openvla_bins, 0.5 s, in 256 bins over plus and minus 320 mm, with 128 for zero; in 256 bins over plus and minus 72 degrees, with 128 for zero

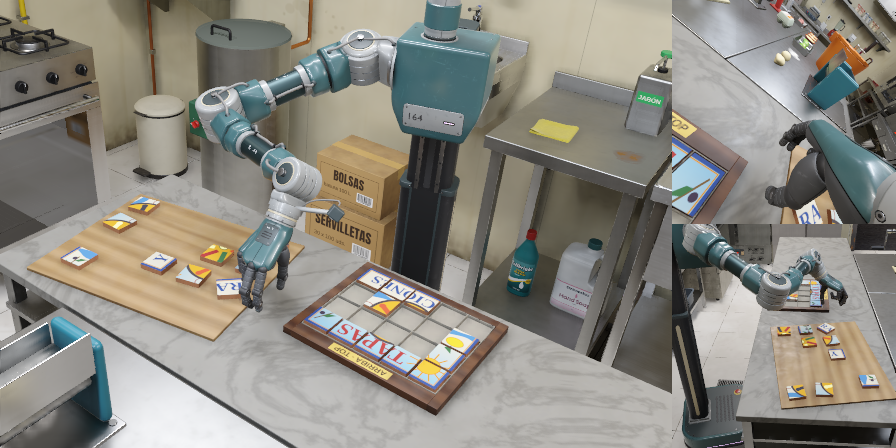R -128 131 1350, -6 85 52, -55 41 -73, 62, tips 15 8 124, 24 85 125, 6 85 125, -10 40 66, -22 39 60. Base. Camera 897, 6 -85 -52

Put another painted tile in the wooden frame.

77 114 144 128 126 127 165 128 128 128 128 128 128 128 128 128 128 128 128 128 128 128 128 128 128
